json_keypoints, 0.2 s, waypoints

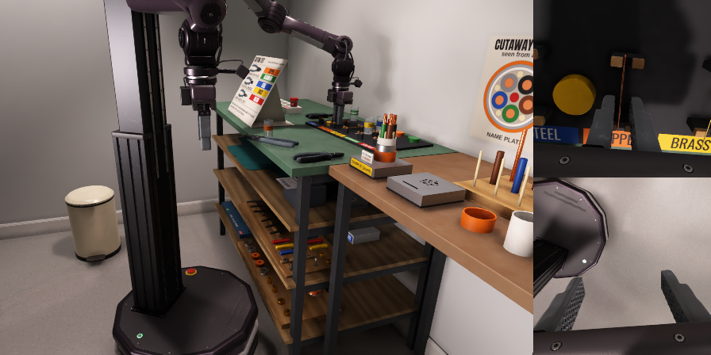R 230 -278 980, 0 0 -100, 49 -87 0, 75. L 455 485 888, 0 0 -100, 62 -78 0, 14. Base. Camera 570 -998 1187, -25 90 -35, 96 27 2
{"right": {"points": [229.3, -277.9, 1100.3, 206.4, -236.0, 980.3, 252.8, -319.4, 980.3]}, "left": {"points": [455.1, 485.3, 1008.1, 465.8, 471.3, 888.2, 444.3, 498.2, 888.1]}, "base": [0.0, 0.0, 0.000]}

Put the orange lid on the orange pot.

{"right": {"points": [229.2, -277.9, 1100.4, 206.3, -236.0, 980.4, 252.7, -319.4, 980.4]}, "left": {"points": [455.4, 485.8, 1040.6, 466.3, 472.0, 920.6, 444.8, 498.8, 920.5]}, "base": [0.0, -0.1, 0.000]}
